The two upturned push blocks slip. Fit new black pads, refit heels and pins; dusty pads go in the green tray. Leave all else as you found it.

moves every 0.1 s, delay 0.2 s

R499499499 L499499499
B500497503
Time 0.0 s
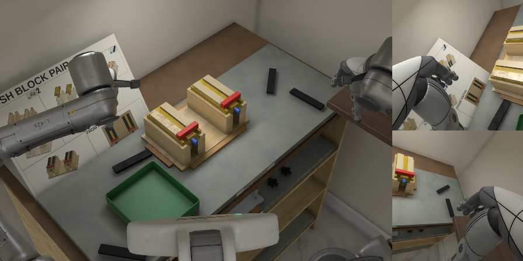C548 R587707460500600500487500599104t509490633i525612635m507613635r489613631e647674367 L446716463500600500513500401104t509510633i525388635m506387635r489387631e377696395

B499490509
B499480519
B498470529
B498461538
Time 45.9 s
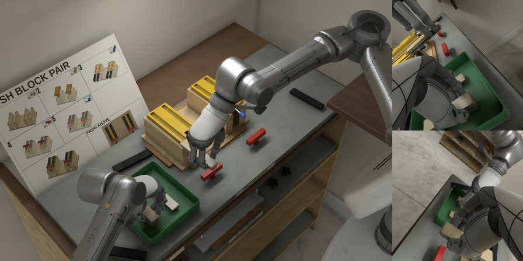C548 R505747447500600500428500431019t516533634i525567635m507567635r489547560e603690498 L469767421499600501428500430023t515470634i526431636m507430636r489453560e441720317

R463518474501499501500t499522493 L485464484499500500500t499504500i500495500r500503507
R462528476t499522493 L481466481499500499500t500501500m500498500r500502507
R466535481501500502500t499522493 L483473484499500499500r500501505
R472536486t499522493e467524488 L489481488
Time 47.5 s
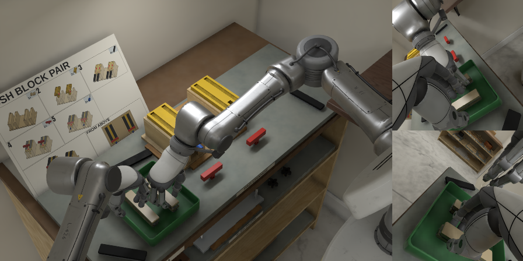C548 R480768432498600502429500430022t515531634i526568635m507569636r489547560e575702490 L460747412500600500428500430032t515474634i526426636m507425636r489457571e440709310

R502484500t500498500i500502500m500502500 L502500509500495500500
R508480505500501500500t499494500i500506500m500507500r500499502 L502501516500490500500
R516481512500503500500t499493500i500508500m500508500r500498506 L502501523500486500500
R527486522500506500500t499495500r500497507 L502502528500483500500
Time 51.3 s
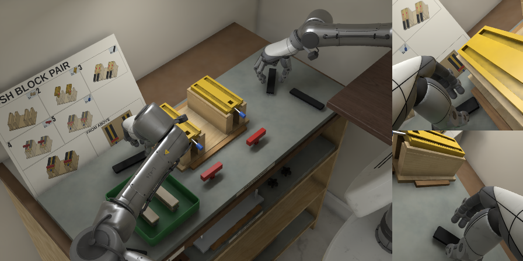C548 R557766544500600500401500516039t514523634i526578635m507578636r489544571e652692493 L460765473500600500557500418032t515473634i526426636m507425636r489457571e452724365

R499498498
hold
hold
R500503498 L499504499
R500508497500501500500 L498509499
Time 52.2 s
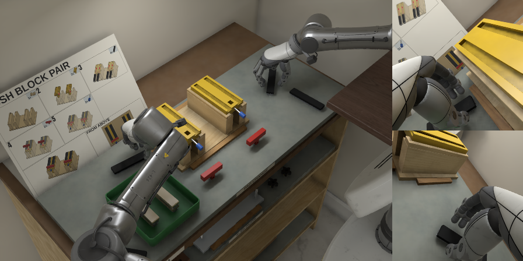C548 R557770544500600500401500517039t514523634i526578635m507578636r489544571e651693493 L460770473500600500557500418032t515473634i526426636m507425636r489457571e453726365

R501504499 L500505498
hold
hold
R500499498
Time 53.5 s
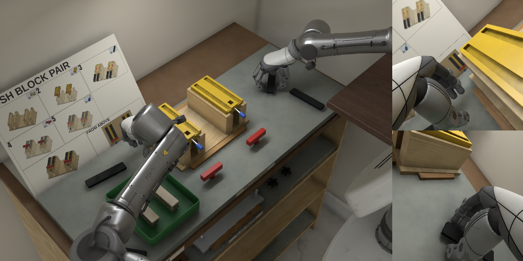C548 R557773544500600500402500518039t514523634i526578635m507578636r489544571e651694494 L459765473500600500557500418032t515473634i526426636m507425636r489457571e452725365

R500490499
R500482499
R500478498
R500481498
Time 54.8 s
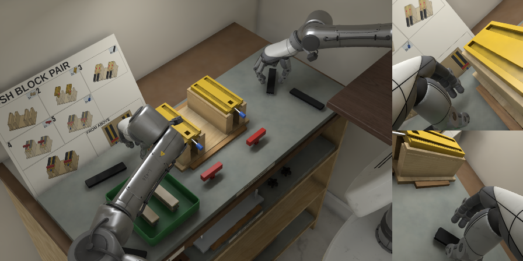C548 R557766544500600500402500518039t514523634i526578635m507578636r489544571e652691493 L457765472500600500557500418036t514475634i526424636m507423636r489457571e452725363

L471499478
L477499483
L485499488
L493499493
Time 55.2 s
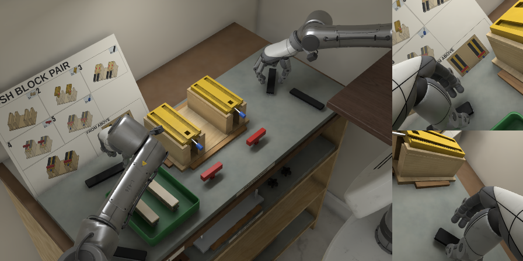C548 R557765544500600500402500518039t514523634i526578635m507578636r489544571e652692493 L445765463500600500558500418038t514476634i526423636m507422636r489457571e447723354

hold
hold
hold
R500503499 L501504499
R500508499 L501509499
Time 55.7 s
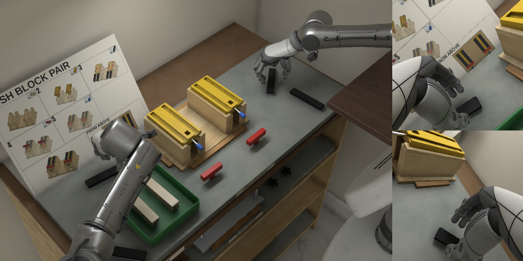C548 R557766544500600500402500518039t514523634i526578635m507578636r489544571e652692493 L442765461500600500558500418038t514476634i526423636m507422636r489457571e446723351

R500513499 L501513499
R500515498500500500500 L500514499
R500513498 L500514499
R500510498 L500510499
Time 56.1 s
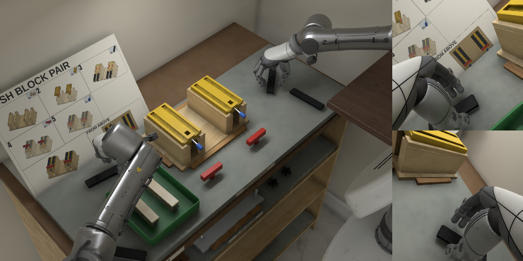C548 R557770544500600500402500518039t514523634i526578635m507578636r489544571e652693493 L442769461500600500558500418038t514476634i526423636m507422636r489457571e446725351

L500505499
hold
hold
R500499499 L501499498
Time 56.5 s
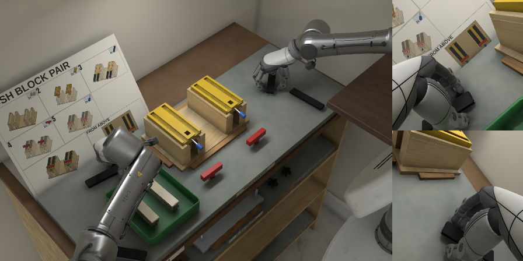C548 R557774544500600500402500518039t514523634i526578635m507578636r489544571e651695494 L442773461500600500558500418038t514476634i526423636m507422636r489457571e447728351

R500499499 Lt502491500i499506500m500507500
Lt502488500i499509500m500510500
hold
hold
Lt501494499i500504499m499504498
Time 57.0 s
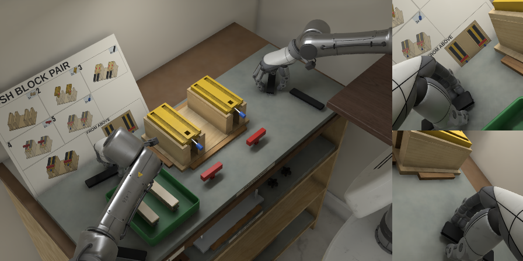C548 R557774544500600500402500518039t514523634i526578635m507578636r489544571e651695494 L442773461500600500558500418030t515472634i525426636m507426636r489457571e447728351

Lt502492499i500505499m499505498
Lt502489498i500506498m499506497
Lt503486497i500507498m499507497
Lt503484495i499508497m500508497
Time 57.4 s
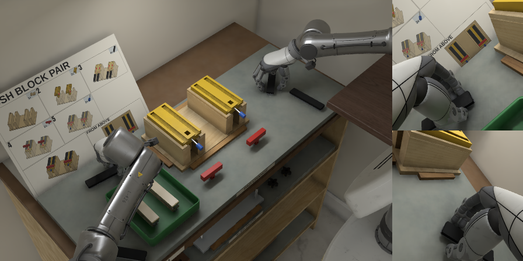C548 R557774544500600500402500518039t514523634i526578635m507578636r489544571e651695494 L442773461500600500558500418020t516467635i525431636m506431636r489457571e447728351

Lt504482494
hold
hold
Rt501509500i499492500m499493500
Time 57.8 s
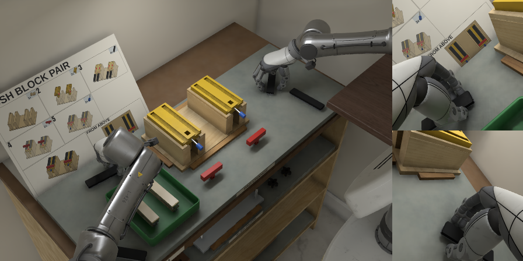C548 R557774544500600500402500518039t514523634i526578635m507578636r489544571e651695494 L442773461500600500558500418019t516466635i525431635m506431635r489457571e447728351

Rt502512500i499491500m499490500
Rt502511500i499492500
hold
Rt501506500i499497500m500497499
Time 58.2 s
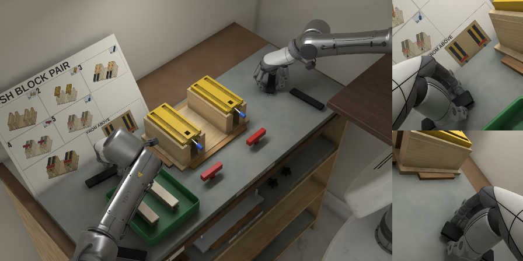C548 R557774544500600500402500518026t515530634i525571635m507572636r489544571e651695494 L442773461500600500558500418019t516466635i525431635m506431635r489457571e447728351

Rt502509499i499495500m500495498
Rt502512498i499494499m500494497
Rt503514496i500493498m500493496
Rt503515495i500492497m500492496
Rt503516494m500491496
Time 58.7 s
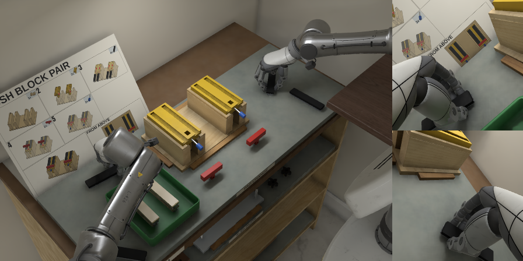C548 R557773544500600500402500518020t516533635i525569636m507569636r489544571e651695494 L442773461500600500558500418019t516466635i525431635m506431635r489457571e447728351

hold
hold
R500491497500499500500 L501491498501502499500
R500484494500497500500e498493500 L503484497501504499500
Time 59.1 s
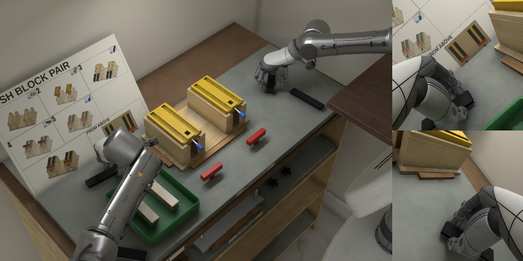C548 R557774544500600500402500518019t516534634i526569636m507569635r489544571e651695494 L442773461500600500558500418019t516466635i525431635m506431635r489457571e447728351

R499481487501492500500 L509480495500509500500
R499483479500486500500 L515481493500514501500
R499484475500482500500 L520482493500518500500
R499484473500481500500 L521483492500519500500
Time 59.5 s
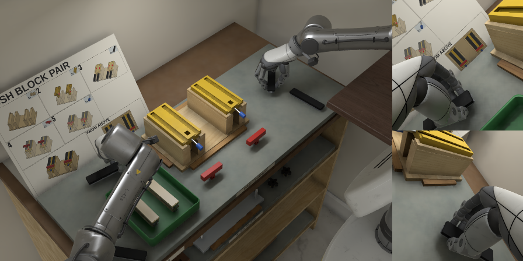C548 R557768541500600501401500510019t516534634i526568635m507569635r489544571e652692493 L445768460500600500550500413019t516466635i525431635m506431636r489457571e446725349

R498484473500481500500 L521483492500520500500
R498484472500481500500 L521482492500520500500
R498484472500480500500 L521482492500520500500
R498485472500480499500 L522483492500520500500e497483496
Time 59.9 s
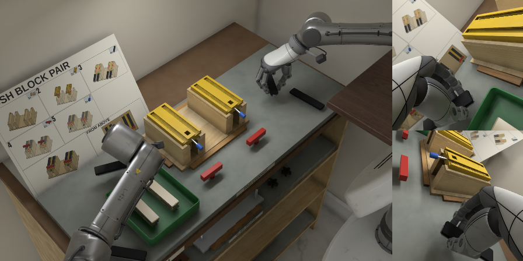C548 R556762530500600501401500484019t516534634i526568635m507569635r489544571e654691492 L453761458499600500525500403019t516466635i525431635m506431636r489457571e444721346

R498485472500480499500 L521483492499520500500e498485498
R498484472500481499500 L521482492499519499500e499487501
R498484472499481500500 L521482492500519499500e499488500
R498485472499480500500e491497503 L521482491500520500500e499488502
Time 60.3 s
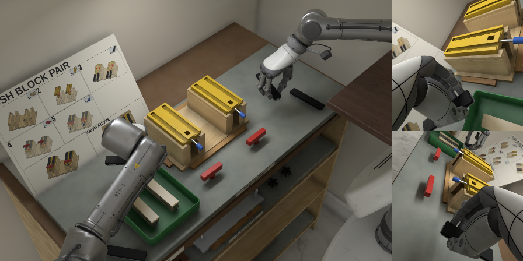C548 R556757520500600502410501457019t516534634i526568635m507569635r489544571e654690492 L462755455498600500497500400019t516466635i525431635m506431636r489457571e443715343

R498485472500480500500 L521482492500520500500
R498484472500480499500 L521483492499520500500
R498486472500481499500 L521483492499520499500
R497486472500481499500 L522482492500520499500
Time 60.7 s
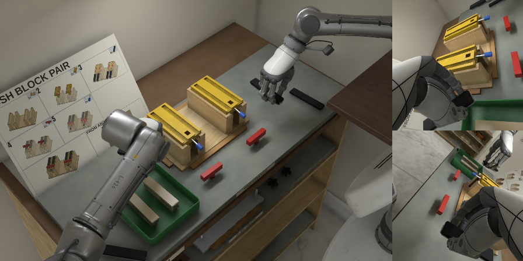C548 R555751510499600503422501437019t516534634i526568635m507569635r489544571e652688492 L469749452498600500473500404019t516466635i525431635m506431636r489457571e442710343

R496488472500480500500 L522483492500520500500
R494491473500480500500 L521484492500520500500
R492497474500481499500 L521486492499520500500
R489501474500481499500 L521490492499520500500
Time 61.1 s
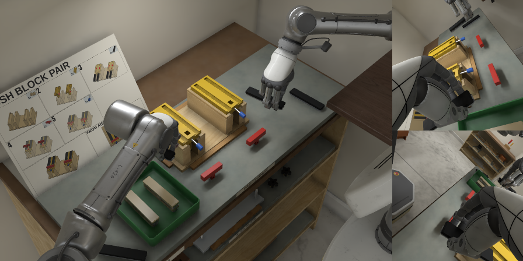C548 R554746499499600503442502418019t516534634i526568635m507569635r489544571e648688494 L478742450498600501448500415019t516466635i525431635m506431636r489457571e443707345

R487504477500482500500e473506508 L521495492499520500500
R486505482500485500500e473505507 L521500492499520500500
R487504492500490500500 L521505492499519500500
R488502500 L521509492500519499500
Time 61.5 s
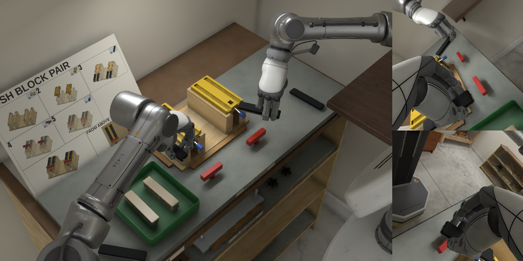C548 R550747490498600503466502406019t516534634i526568635m507569635r489544571e640689496 L487738447497600501426499433019t516466635i525431635m506431636r489457571e444705349

R493500503500499500500 L521513492500520499500
R497500501 L520515492500520500500
L518515493499518501500
L515512495499515500500
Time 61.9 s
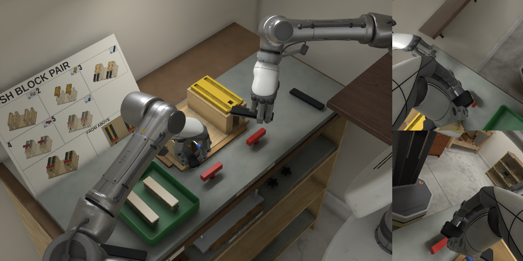C548 R545748489498600502475502403019t516534634i526568635m507569635r489544571e634691498 L495742444498600501410499456019t516466635i525431635m506431636r489457571e446709354

L505508501500510500500e505504511
L497505506500505500500e504501509
L495502505
hold
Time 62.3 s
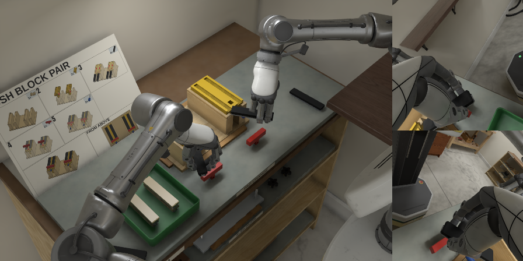C548 R545748489498600503475502403019t516534634i526568635m507569635r489544571e634691498 L501747443498600501403498476019t516466635i525431635m506431636r489457571e448712359

hold
hold
R498500501499501500500 L496501500502501500500
R495502504498502499500 L493503502504501500500
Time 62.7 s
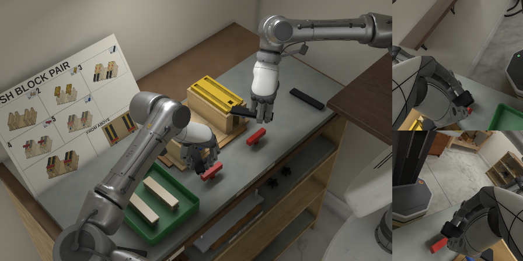C548 R545749489498600503475502403019t516534634i526568635m507569635r489544571e634691498 L499748445498600501403498478019t516466635i525431635m506431636r489457571e448712360

R495505504 L493506502
R498506501 L497506500
R502503499501503500500 L500504497500497500500
R504500498501506500500 L502500495500494500500
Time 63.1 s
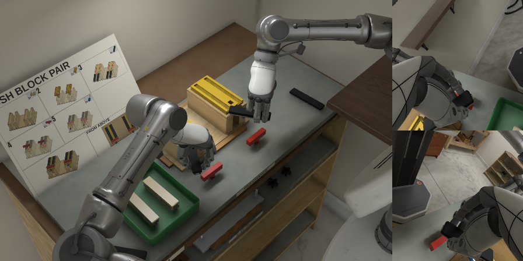C548 R544750491499600500473500404019t516534634i526568635m507569635r489544571e632692498 L497750446498600504402499478019t516466635i525431635m506431636r489457571e448713359

R501498493500512500500 L506499498500488500500
R496499488500516500500 L510499502500484500500
R492499486500519501500 L512499506501481500500
R491498486500520501500e509493497 L512498507501480500500
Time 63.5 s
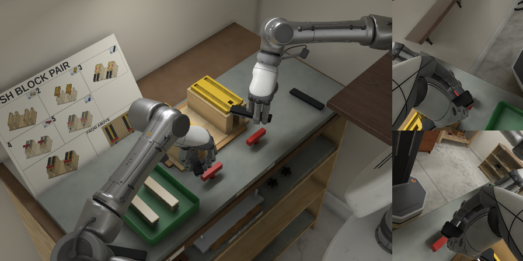C548 R544751489500600501462501408019t516534634i526568635m507569635r489544571e635692498 L499751445497600504406498467019t516466635i525431635m506431636r489457571e447714357

R490498487500519501500 L512498508501481500500
R489498488500518501500 L511498509501482500500
R488498491500516500500 L509499510501484500500
R488498493500514500500 L506499510500487500500e502496506
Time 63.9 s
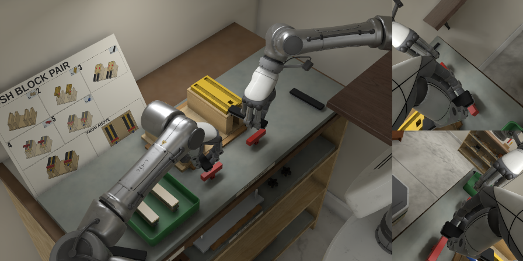C548 R540751484500600501439501421019t516534634i526568635m507569635r489544571e639689497 L503750449496600503418498443019t516466635i525431635m506431636r489457571e447713357

R492498495500508501500 L503499506500492500500
hold
L501499498501499500500
L500499498
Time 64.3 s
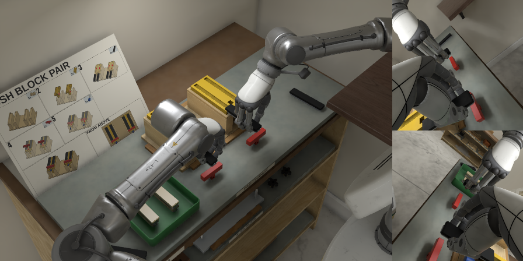C548 R536751482500600501427501432019t516534634i526569636m507569635r489544571e639689496 L506751453496600502428498431019t516466635i525431635m506431636r489457571e448712359

R500499499
hold
R498499501t501507498i499496499m499498499 L498499501500500499500t501492498i500503499m500504498
R493498505t501516496i499492498m499494498r500500497 L493498506500500498500t502483495i499507498m500508497r500500497
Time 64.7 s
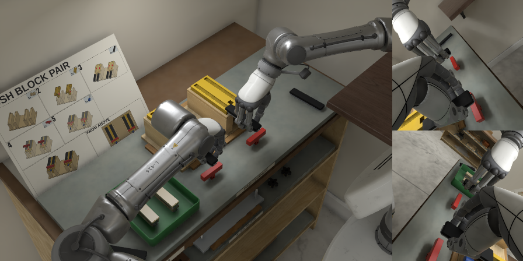C548 R536750483499600501427500432019t516534634i526569635m507569635r489544571e639688496 L506751453495600502428498431019t516466635i525431635m506431636r489457571e448712359

R486497511499501500500t503524492i498488496m499490496 L486497512501500498500t503475491i499511496m500512495
R479498519t502524492r500500497e474505506 L480498519t503475491r500500497
R477499522t502524492m500489496r500500497e473503505 L477499522t503476491r500500497
R480499520t502523492r500500497e475503504 L480499520500500500500t503476491i498511497r500500497
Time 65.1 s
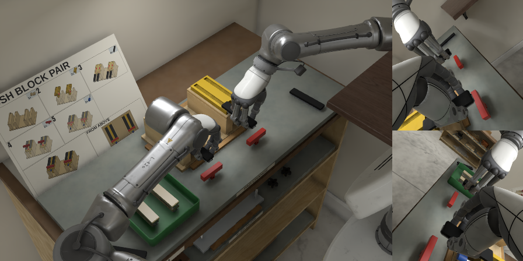C548 R533750486499600500427499432019t516534634i525569636m507569635r489544568e636689497 L502750456498600503428500431019t516465634i526431635m507431635r489456568e448712360

R486499513t502524492r500500497e481505503 L486499514t503476491r500500497
R493498505501500500500t502524492r500501497e488504502 L494498506t503476492r500499497
Rt502524492r500501497 Lt503477492r500499497
Rt502524492r500501497 Lt503477491r500499497
